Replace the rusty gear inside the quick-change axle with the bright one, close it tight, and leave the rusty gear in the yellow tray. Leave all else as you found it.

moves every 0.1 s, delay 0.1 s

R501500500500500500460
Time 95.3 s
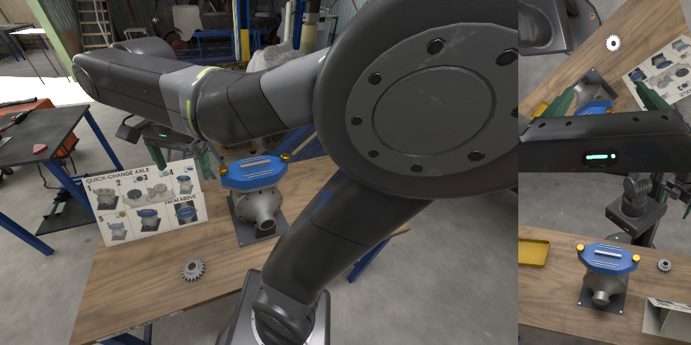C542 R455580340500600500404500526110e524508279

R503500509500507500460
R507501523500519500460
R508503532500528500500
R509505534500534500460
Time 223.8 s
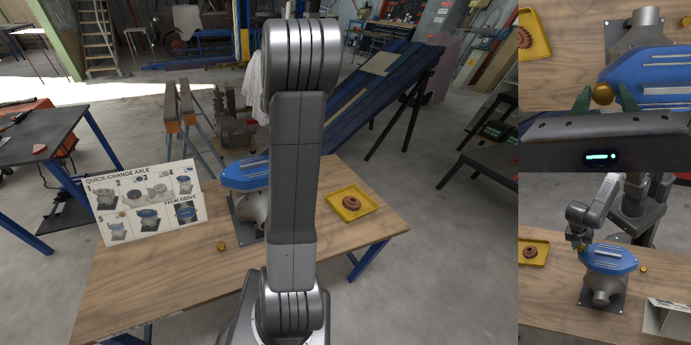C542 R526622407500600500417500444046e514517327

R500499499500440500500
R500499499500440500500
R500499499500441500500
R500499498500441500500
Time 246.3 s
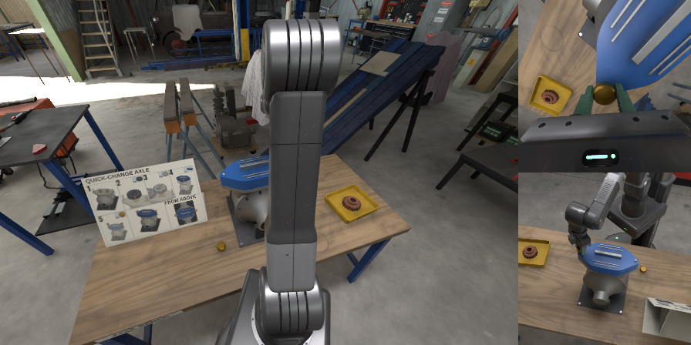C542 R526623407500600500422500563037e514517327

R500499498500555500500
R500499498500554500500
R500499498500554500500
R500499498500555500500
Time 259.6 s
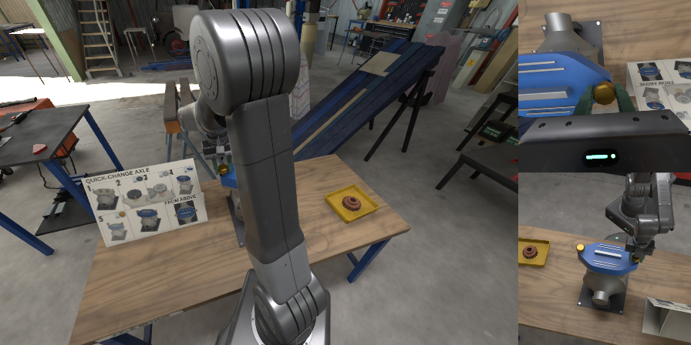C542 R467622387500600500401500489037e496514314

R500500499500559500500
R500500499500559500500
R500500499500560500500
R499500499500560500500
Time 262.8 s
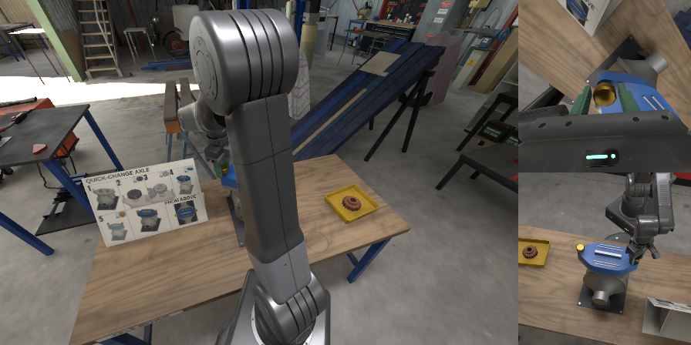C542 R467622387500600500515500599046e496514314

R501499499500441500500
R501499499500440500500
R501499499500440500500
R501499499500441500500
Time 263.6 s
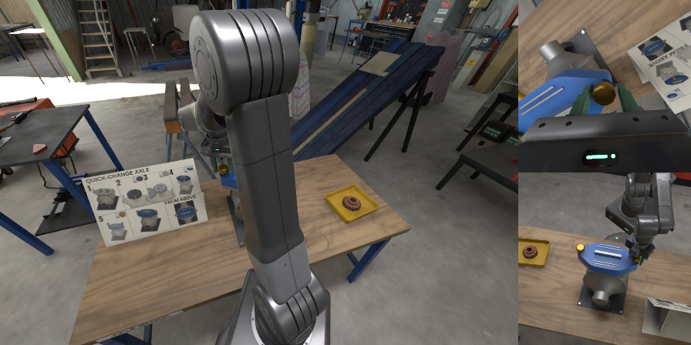C542 R467622387500600500400500494046e496514314

R500499499500440500500
R501499500500441500500
R501499499500441500500
R501500499500441500500
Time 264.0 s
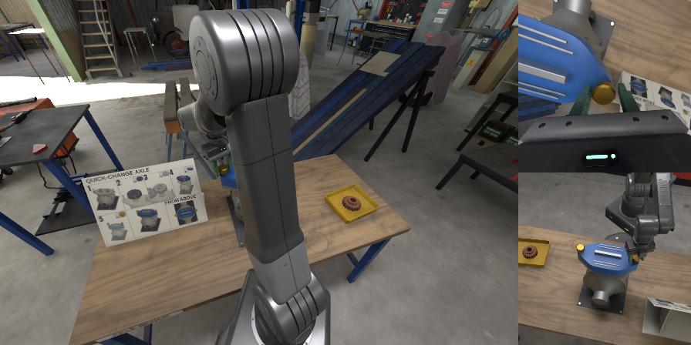C542 R467622387500600500443500418046e496514314

R501499499500441500500
R501499499500440500500
R501499499500440500500
R501499499500441500500
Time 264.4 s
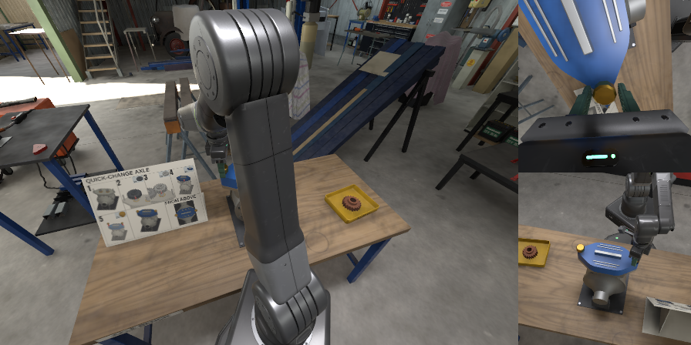C542 R467622387500600500529500404046e496514314

R501499500500441500500
R501500500500446500460
R501500499500468501460
R500499499500490501460
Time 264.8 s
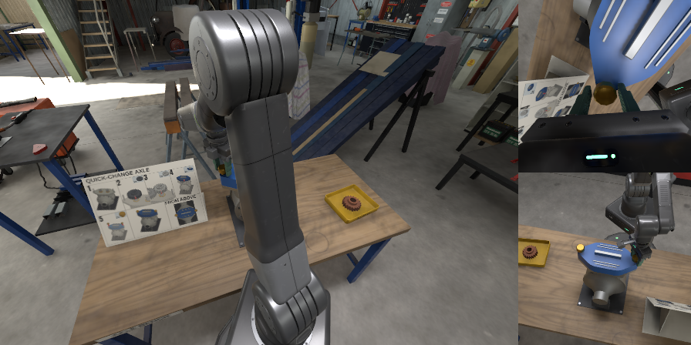C542 R467622387500600500585500447046e496514314

R501499499
hold
hold
R500499500500500500463
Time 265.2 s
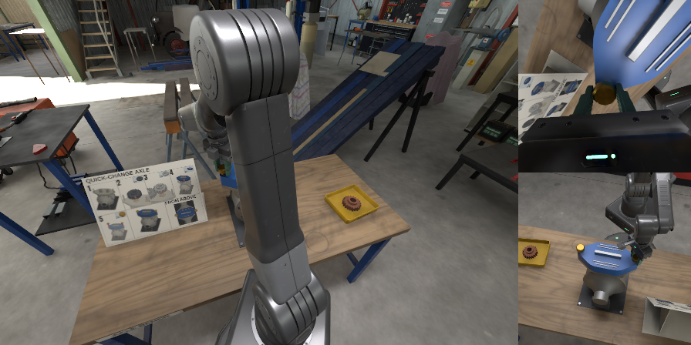C542 R467622387500600500585500448037e496514314

hold
R500499500501505500500
R500499500501527500500
R500499500500549500500
R500499500500558500500
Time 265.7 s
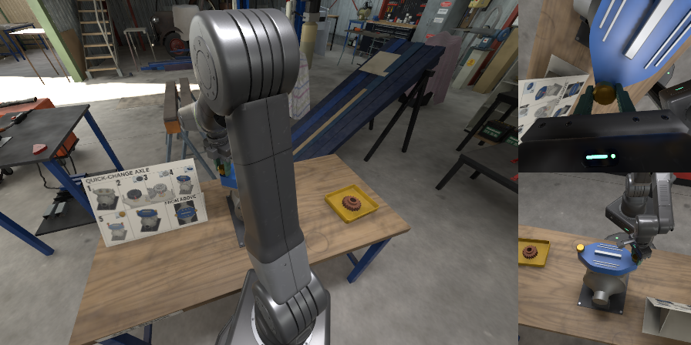C542 R467622387500600500568500427037e496514314

R500499500500559500500
R500499499500560500500
R500499499500560499500
R500499499500560500500
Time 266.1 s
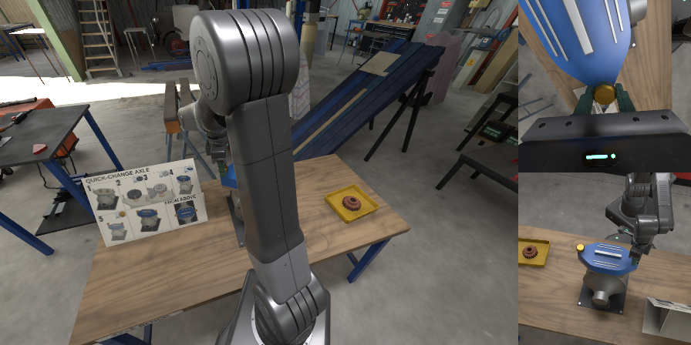C542 R467622387500600500485500401037e496514314

R500499499500559500500
R500499499500559500500
R500499499500560500500
R500499499500560500500
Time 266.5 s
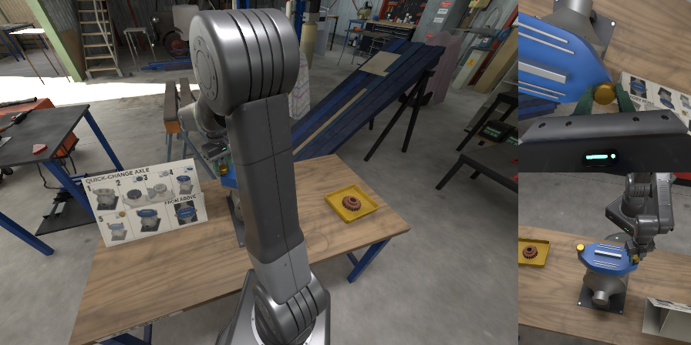C542 R467622387500600500414500449037e496514314

R500499499500559500500
R500499499500559500500
R500499499500560500500
R500499499500560500500
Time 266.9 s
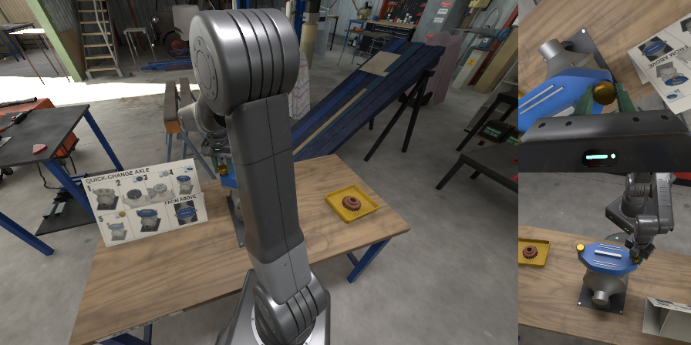C542 R467622387500600500407500536037e496514314

R500499499500559500500
R499499499500559500500
R499499499500559500500
R499499499500560500500
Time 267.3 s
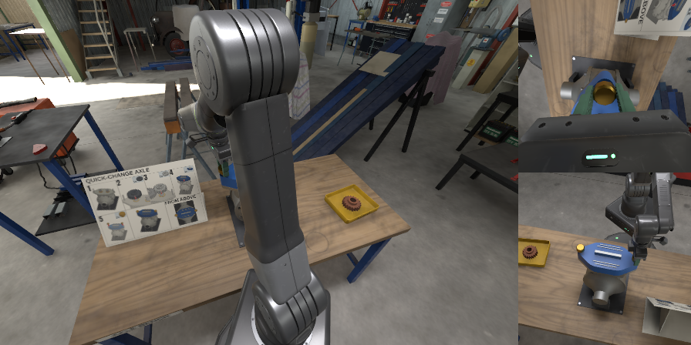C542 R467622387500600500470500595037e496514314

R499499499500560500500
R499499499500559500500
R499499499500553500500
R499499499500532500500
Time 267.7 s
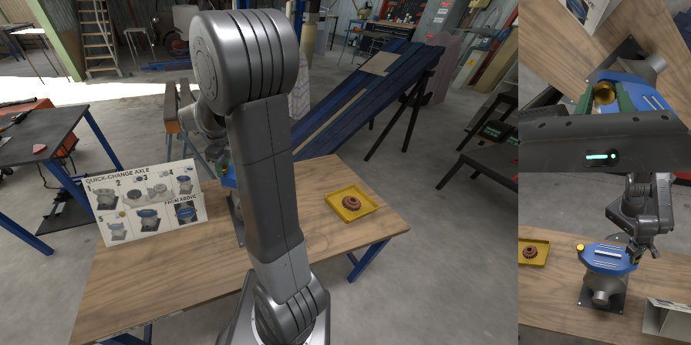C542 R467622387500600500554500584037e496514314

R499499500500511500500
hold
hold
R500500499500500500500
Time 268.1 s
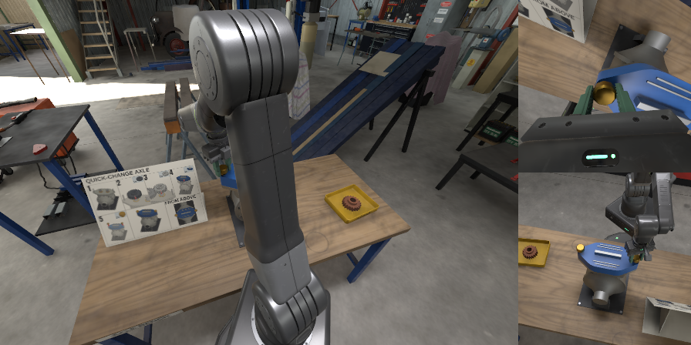C542 R467622387500600500570500572037e496514314

hold
hold
hold
R500499499500500500500
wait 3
R500499499500499500510
R501499499500499500509
hold
hold
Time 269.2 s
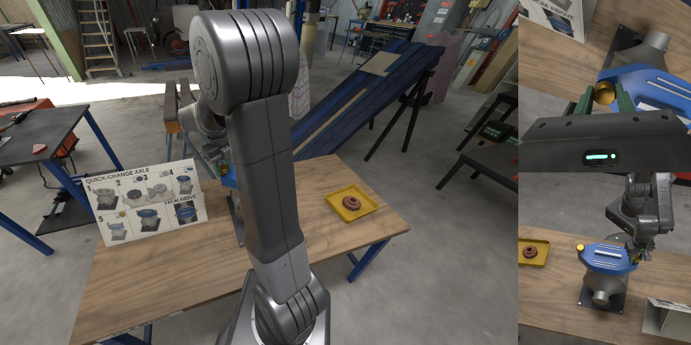C542 R468622387500600500570500572037e496514314

R500499499500500500500
hold
R501500499500499500500
R501500500500481500500
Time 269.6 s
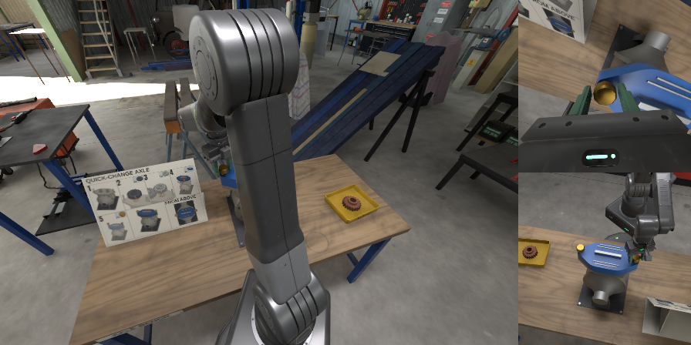C542 R467622387500600500570500572046e496514314

R500499500500457500500
R500499499500444501500
R501499499500441501500
R501499499500441500500
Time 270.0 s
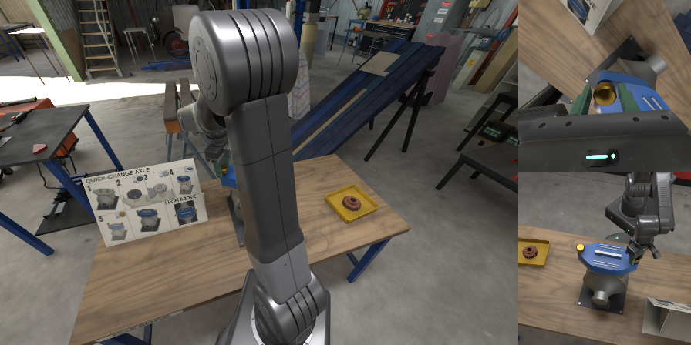C542 R467622387500600500513500599046e496514314

R501500499500441500500
R501500499500441500500
R501499500500441500500
R500499500500441500500
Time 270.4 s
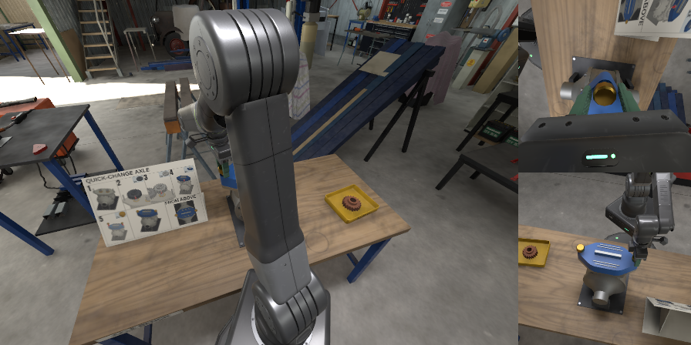C542 R467622387500600500431500572046e496514314

R501500499500440500500
R501500499500440500500
R501499499500441500500
R501499499500441500500
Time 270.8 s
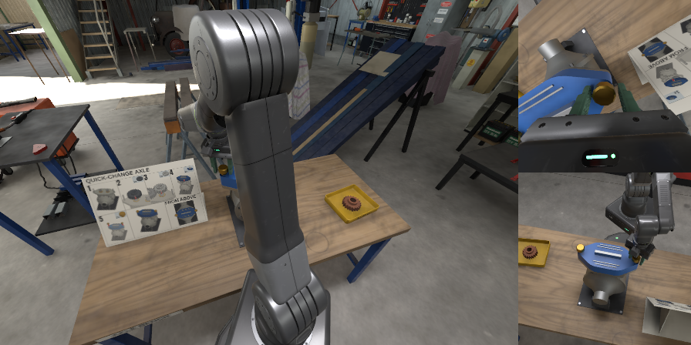C542 R467622387500600500400500491046e496514314

R501499499500441500500
R501499499500441500500
R501499500500440500500
R501500500500440500500
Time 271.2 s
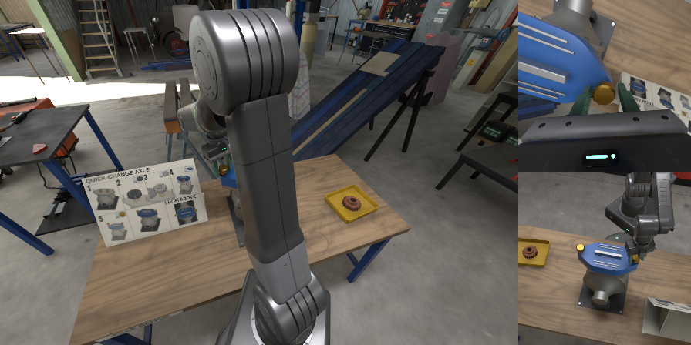C542 R467622387500600500445500417046e496514314

R501500499500441500500
R501499499500441500500
R500499499500441500500
R500500499500441500500
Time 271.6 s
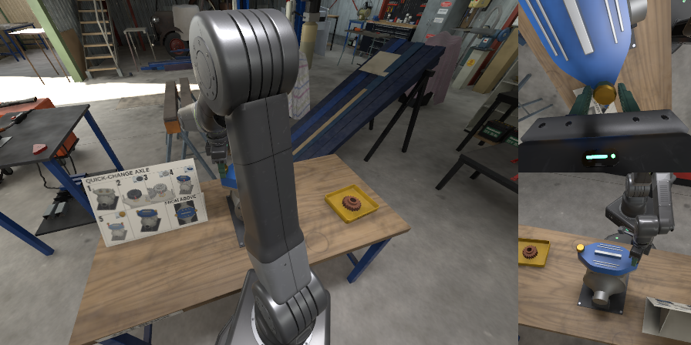C542 R467622387500600500531500405046e496514314

R501500499500441500460
R501499499500458501460
R501499499500482501460
R500499500501497500490
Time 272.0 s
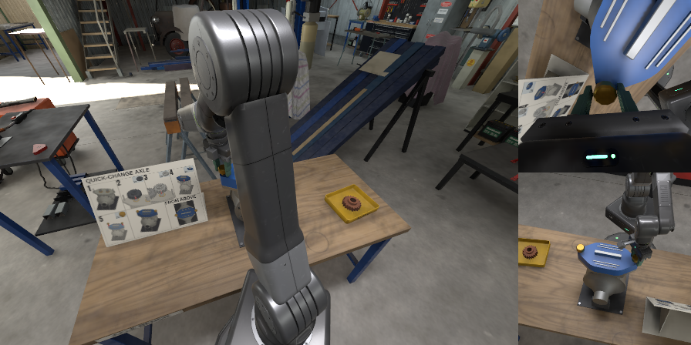C542 R467622387500600499585500448037e496514314

R500499500501501500490
R500499500500518500490
R500499500500542500500
R501499500501556500500
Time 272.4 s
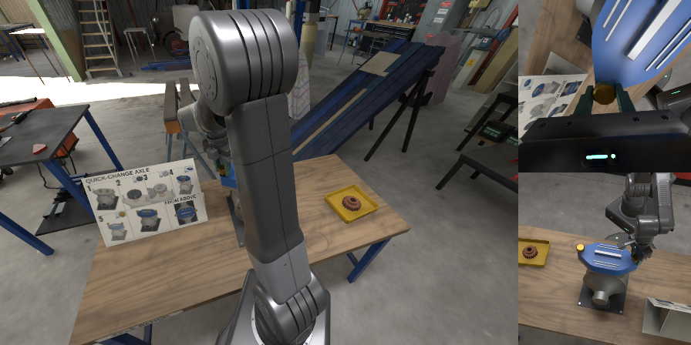C542 R467622387500600500574500433037e496514314

R501499500500560500500
R501499500500560500500
R501499500500560500500
R501499499500560500500
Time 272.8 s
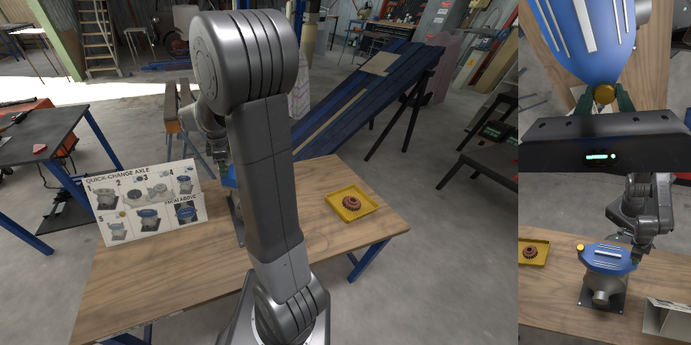C542 R467622387500600500495500400037e496514314

R501499499500559500500
R501499499500559500500
R501499499500559500500
R501499498500560500500
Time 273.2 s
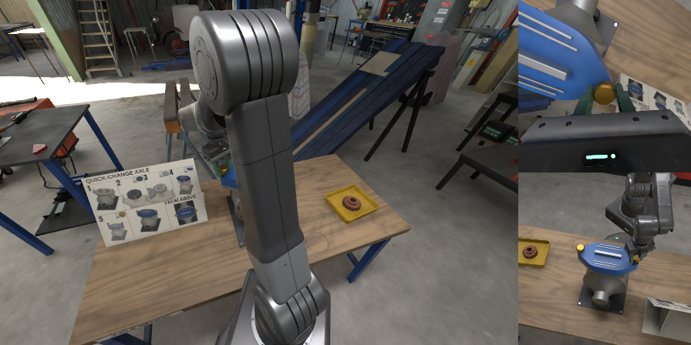C542 R467622387500600500419500442037e496514314

R500499498500560500500
R500499498500559500500
R500499498500559500500
R500499498500560500500
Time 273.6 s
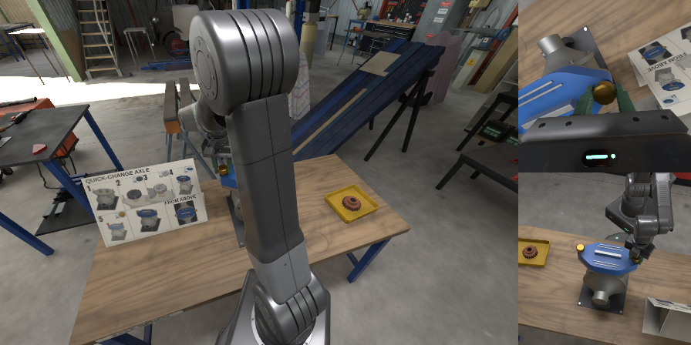C542 R467622387500600500404500527037e496514314

R500499498500560500500
R499499498500559500500
R499499498500559500500
R499499499499559500500
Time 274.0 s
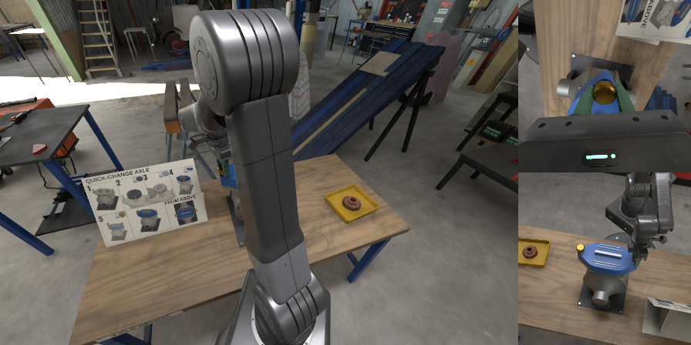C542 R467622387500600500461500592037e496514314

R499499499500559500500
R499499499500560500500
R499499499500559500500
R499499499500541500500
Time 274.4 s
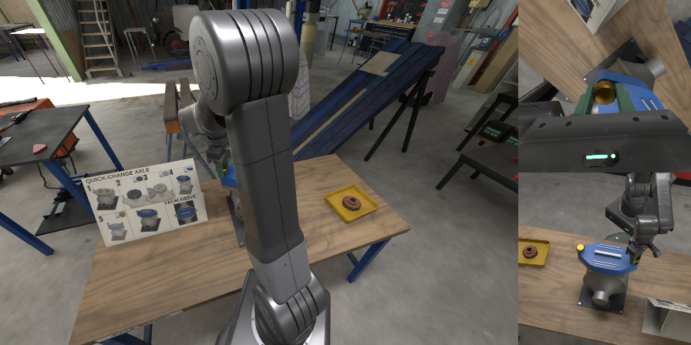C542 R468623387500600500548500588037e496514314

R499499500500518500500
hold
hold
R500500499500500500500
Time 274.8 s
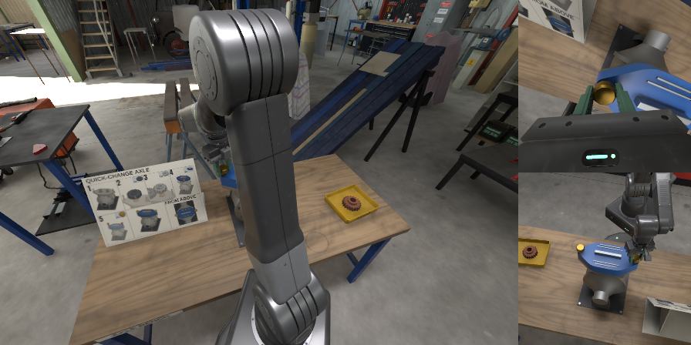C542 R467623387500600500570500572037e496514314

hold
hold
hold
hold
R501499499500500500500
hold
hold
hold
R500499499500500500510
R500499499500500500509
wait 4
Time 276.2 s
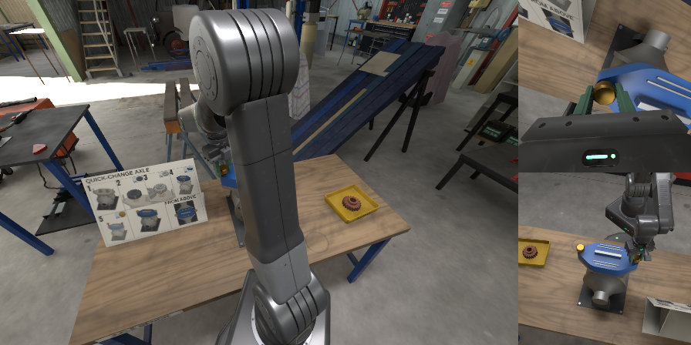C542 R468623387500600500570500571037e496514314

hold
R501500499
R501500500500490500500
R500499500500469500500
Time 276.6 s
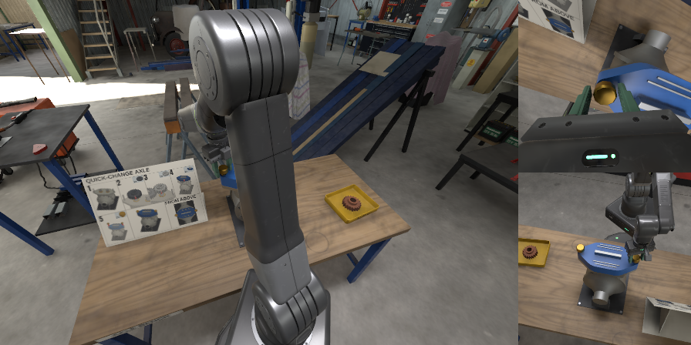C542 R468623387500600500569500572046e496514314

R500499500500452501500
R500499499500444501500
R501499499500442500500
R501499499500441500500
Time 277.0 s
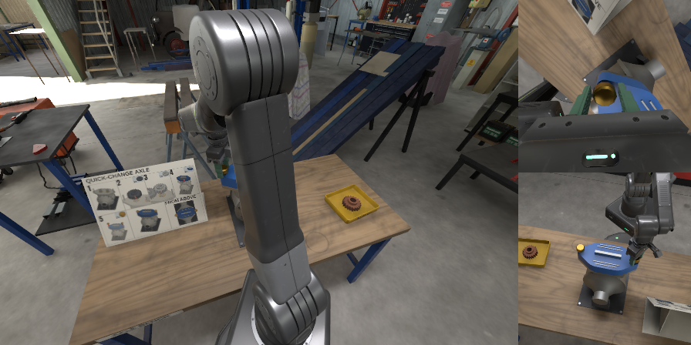C542 R467622387500600500504500600046e496514314

R501499499500441500500
R501500499500441500500
R501500499500441500500
R501500500500440500500
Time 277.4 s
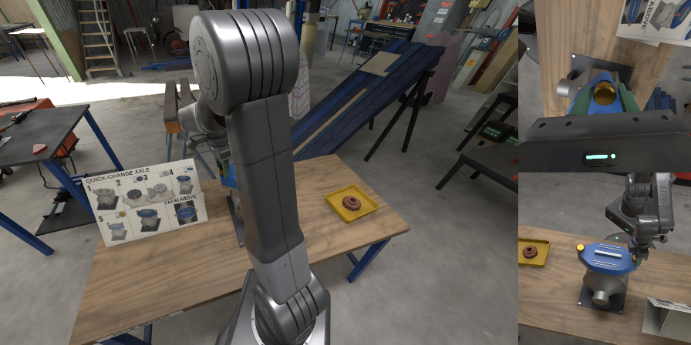C542 R467622387500600500425500566046e496514314

R501499500500440500500
R501499499500441500500
R501499499500441500500
R501499499500441500500
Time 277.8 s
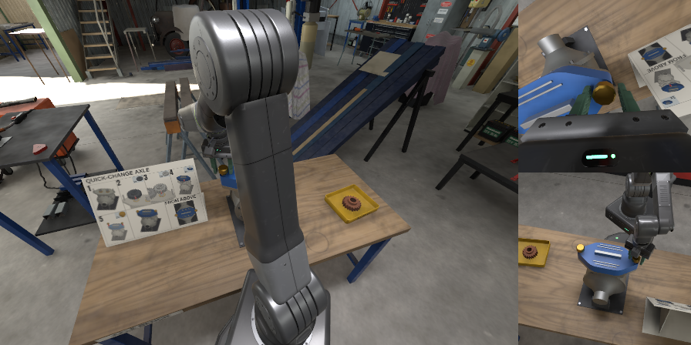C542 R467622387500600500402500482046e496514314

R500499499500441500500
R500500499500440500500
R501500499500440500500
R501499500500441500500
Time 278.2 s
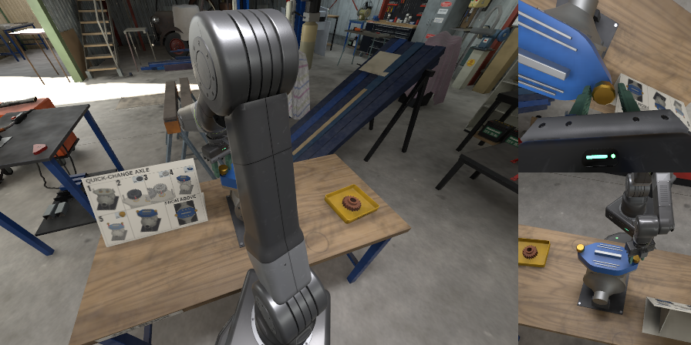C542 R467622387500600500453500412046e496514314

R501499500500441500500
R501500499500441500500
R501499499500441501500
R501499499500441501500
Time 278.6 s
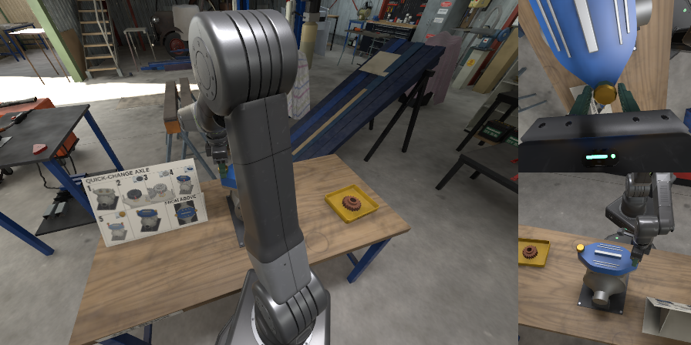C542 R467623387500600500539499408046e496514314

R501499499501446500460
R501500499501467500460
R501499499500489500460
R501499500500499500460
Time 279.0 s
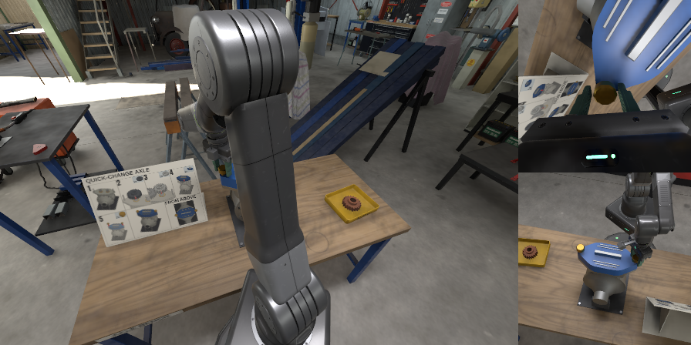C542 R467622387500600500586500448037e496514314

R500499500500501500490
R500499500500501500490
R500499500500506500490
R500499500500527500500
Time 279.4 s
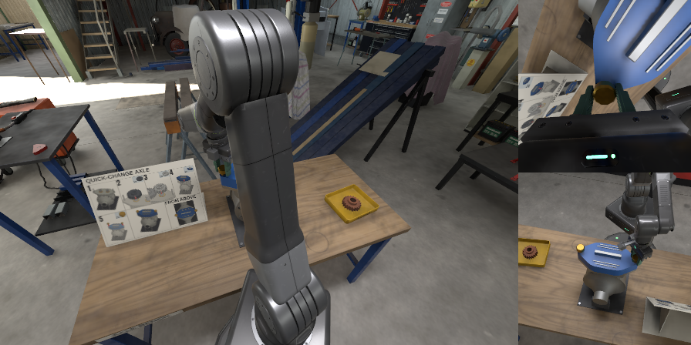C542 R467622387500600500584500446037e496514314

R500499500500549500500
R501499500500559500500
R501499500500560500500
R501499500500559500500
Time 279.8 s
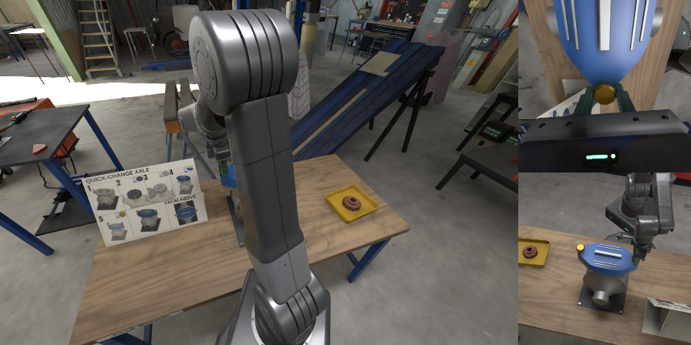C542 R467622387500600500519500402037e496514314

R501499499500559500500
R501499499500560500500
R501499499500560500500
R501499499500559500500
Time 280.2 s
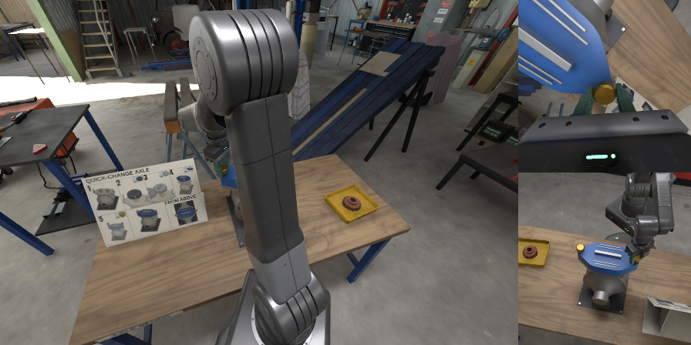C542 R467623387500600500435500424037e496514314

R501499499500559500500
R500499498500560500500
R500499498500560500500
R500499498500559500500
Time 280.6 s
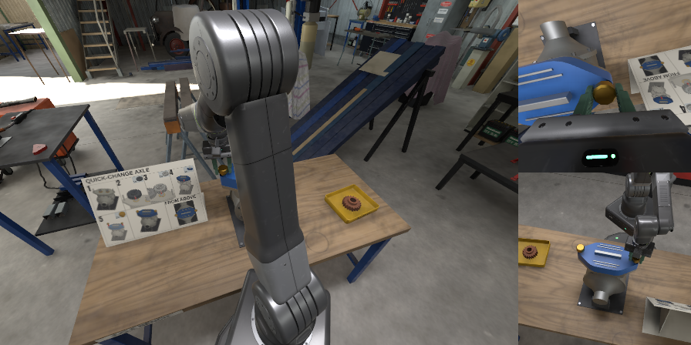C542 R467623387500600500400500503037e496514314

R500499498500559500500
R500499498500559500500
R500499498500559500500
R499499499500560500500
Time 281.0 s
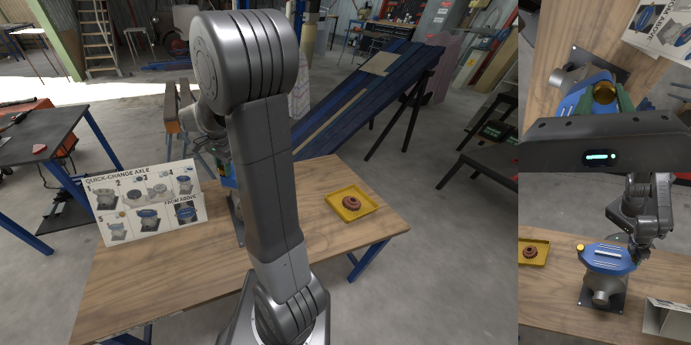C542 R467623387500600500440500580037e496514314

R499499499500560500500
R499499499500559500500
R499499499500559500500
R499499499500560500500
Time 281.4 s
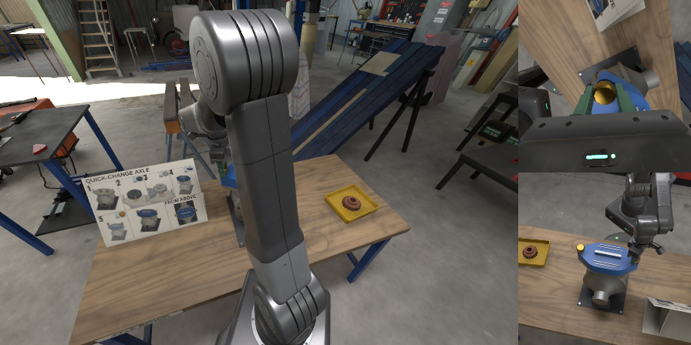C542 R467623387500600500525500597037e496514314

R499499499500554500500
R499499500500532500500
R499499500500511500500
hold
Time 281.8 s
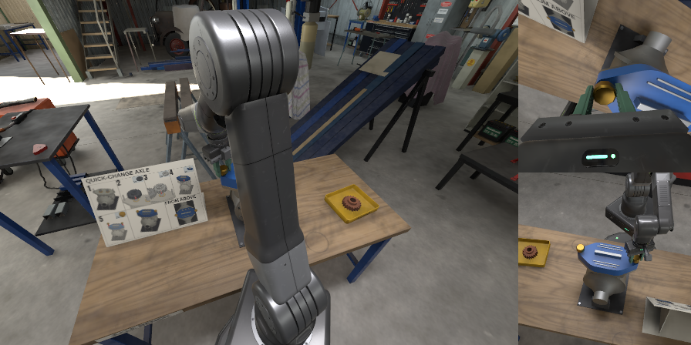C542 R467623387500600500569500572037e496514314

hold
R500500499500500500500
hold
hold
hold
R501499499500500500500
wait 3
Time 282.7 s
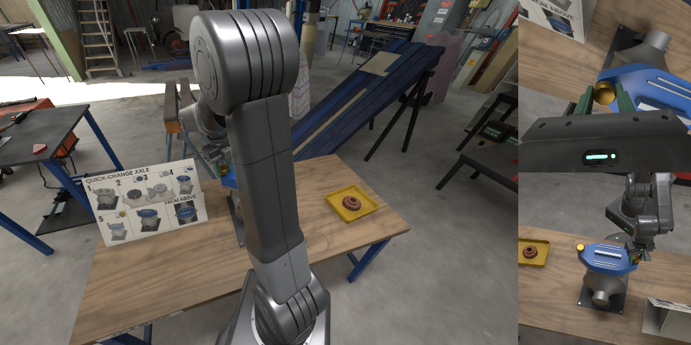C542 R468623387500600500570500571037e496514314

R500499499500500500510
R500499499500500500509
hold
hold
R501500499500499500500
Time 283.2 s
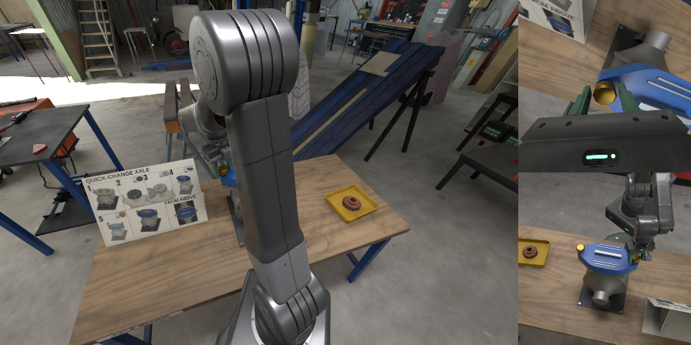C542 R467623387500600500570500571046e496514314

R501500500500482500500
R500499500500460500500
R500499500500448500500
R500499499500446500500
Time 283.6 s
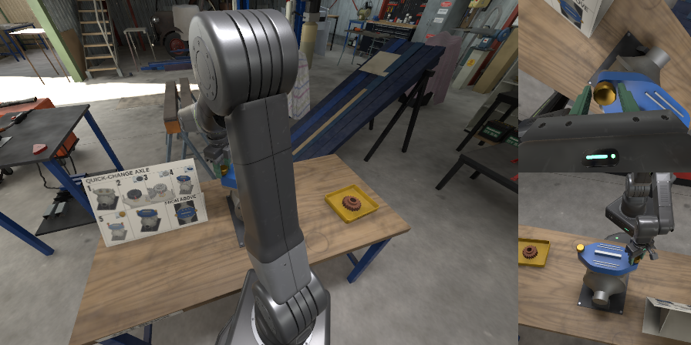C542 R467623387500600500528500596046e496514314

R501500499500445500500
R501500499500445501500
R501499500500445500500
R501499499500445500500
